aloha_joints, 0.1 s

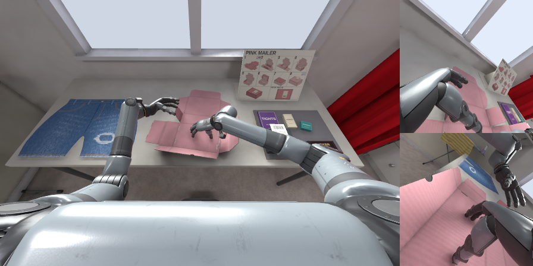R joints 35 38 -60 97 65 -47 -27, 499 -14 18, 2 1 -100, 20 98 1, 88, tips 15 -4 124, 28 99 125, 6 102 124, -17 100 121. L joints 17 13 5 80 78 -64 18, 617 138 125, -9 -97 -24, -98 4 18, 91, tips 17 7 124, 28 -100 125, 6 -101 125, -17 -91 122. Torso joints 669. Base. Camera 108 0 669, 53 0 -85, 0 -100 0
[0.293, 0.234, 0.094, 1.396, 1.361, -1.118, 0.318, 0.95, 0.017, 0.007, 0.124, 0.028, -0.100, 0.125, 0.006, -0.101, 0.125, -0.017, -0.091, 0.122, 0.607, 0.664, -1.048, 1.693, 1.132, -0.826, -0.477, 0.92, 0.015, -0.004, 0.124, 0.028, 0.099, 0.125, 0.006, 0.102, 0.124, -0.017, 0.100, 0.121, 0.669, 0.000, 0.000, 0.000]

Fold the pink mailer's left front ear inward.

[0.306, 0.228, 0.082, 1.287, 1.364, -1.124, 0.275, 0.95, 0.017, 0.007, 0.124, 0.029, -0.100, 0.125, 0.006, -0.101, 0.125, -0.018, -0.104, 0.121, 0.608, 0.649, -1.060, 1.657, 1.156, -0.828, -0.503, 0.92, 0.017, -0.002, 0.124, 0.028, 0.099, 0.125, 0.006, 0.106, 0.125, -0.018, 0.100, 0.121, 0.666, 0.000, 0.000, 0.000]
